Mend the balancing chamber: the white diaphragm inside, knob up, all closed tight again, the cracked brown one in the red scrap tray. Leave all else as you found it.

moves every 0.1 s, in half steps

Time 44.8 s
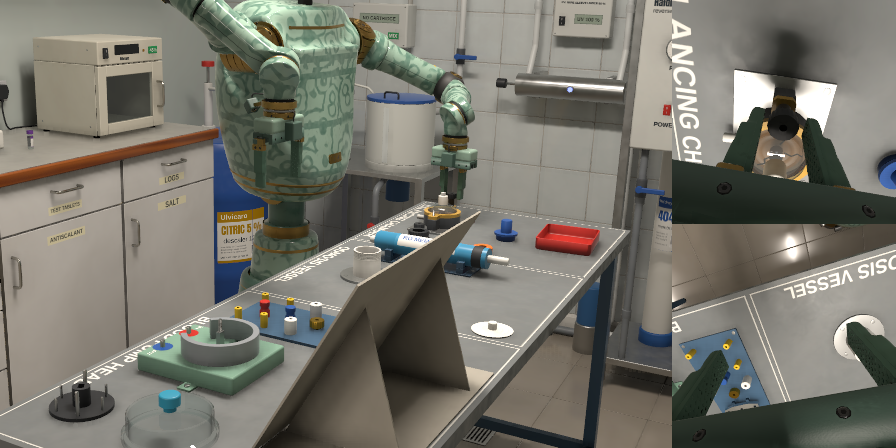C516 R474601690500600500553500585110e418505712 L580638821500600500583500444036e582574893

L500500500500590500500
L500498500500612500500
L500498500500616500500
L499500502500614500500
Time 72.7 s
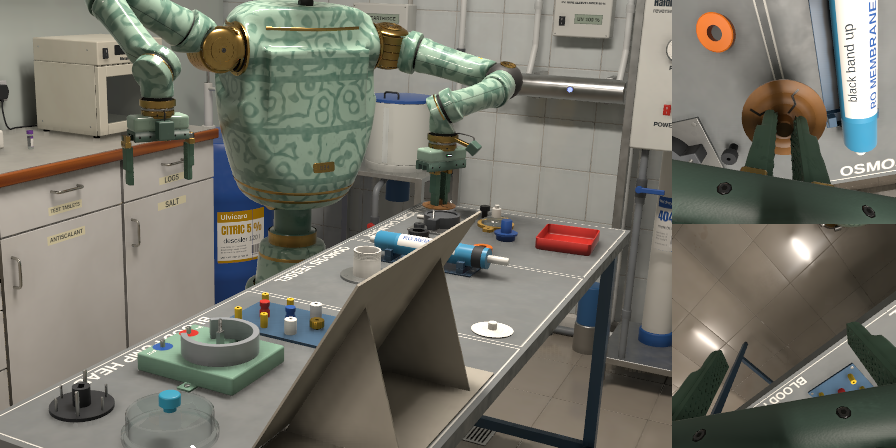C516 R415601683500600500585500553110e376505728 L564624747500600500418500443014e605559806

L613506533
L622506533
L623508534
L623508534
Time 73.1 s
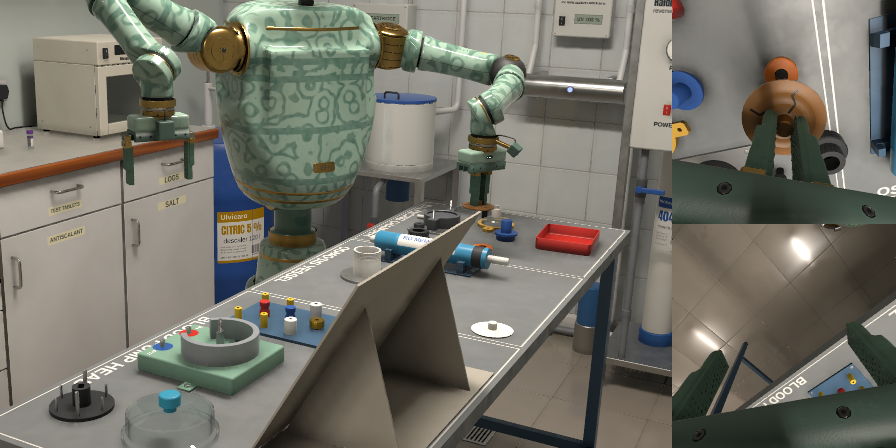C516 R416601683500600500585500553110e376505728 L589626754500600500418500443014e610556822

L623508536
L623506534
L623508534
L623508534
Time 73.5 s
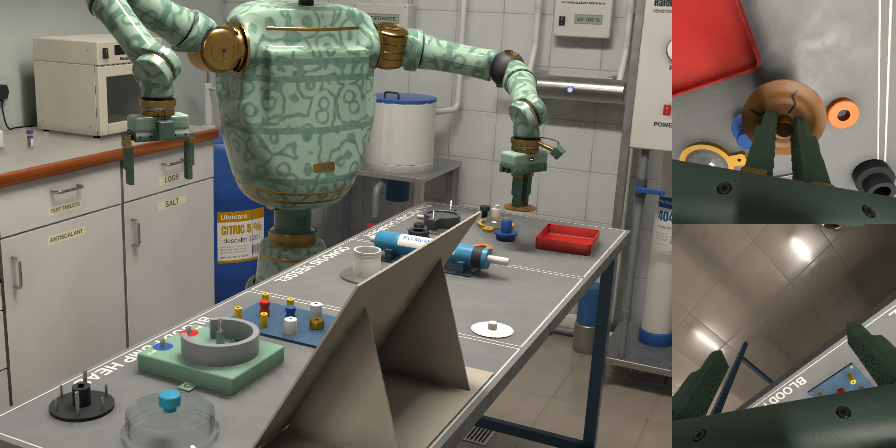C516 R416601683500600500585500553110e376505728 L615628762499600500418500443014e611554832

L623508534
L620510533
L602528528
L581546522
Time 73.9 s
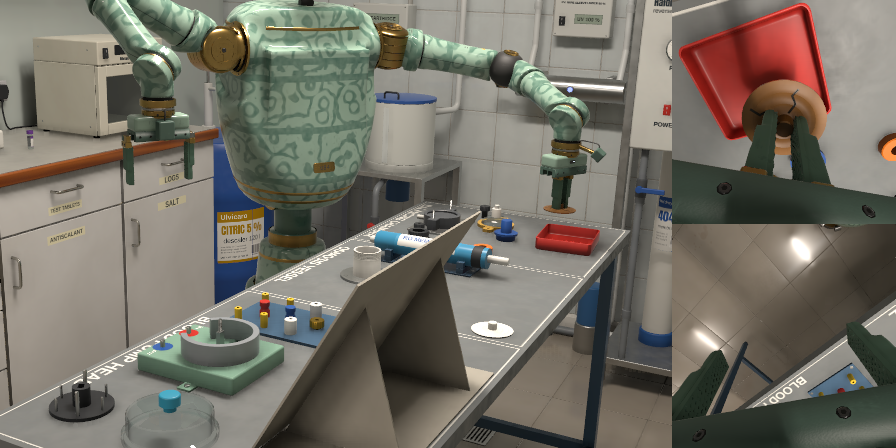C516 R416601683500600500585500553110e376505728 L639631769499600500418499443014e611555832

L547550512
L519540506
L502524501
hold
